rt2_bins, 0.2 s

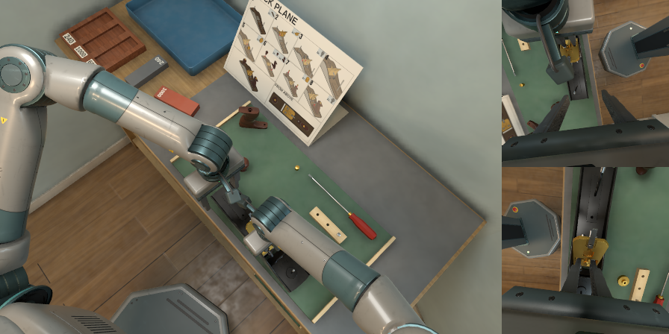R 506 -151 52, 1 -1 -100, 96 -28 1, 22. L 518 10 166, 0 0 -100, -96 27 0, 80. Base. Camera 324 -221 1012, 32 23 -92, 57 -82 0

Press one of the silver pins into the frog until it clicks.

0 128 127 139 128 127 129 210 129 128 128 128 128 128 96 128 128 128
